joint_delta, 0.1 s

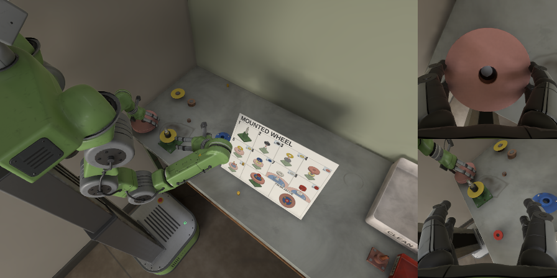R joints 32 -33 47 97 164 162 139, 362 -154 189, 17 76 -62, 82 -46 -33, 126, tips 18 -74 147, 18 74 147, -18 74 147, -18 -74 147. L joints 3 -53 53 94 22 -97 146, 348 241 42, 23 13 -96, 50 -87 0, 126, tips 19 78 143, 18 -77 144, -18 -76 144, -18 77 144. Torso joints 830. Base. Camera 21 -627 1017, 38 42 -82, 65 -76 -8

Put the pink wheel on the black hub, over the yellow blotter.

L500494508506506490501498t499471507i500547507m500549507r500452506 B500500500
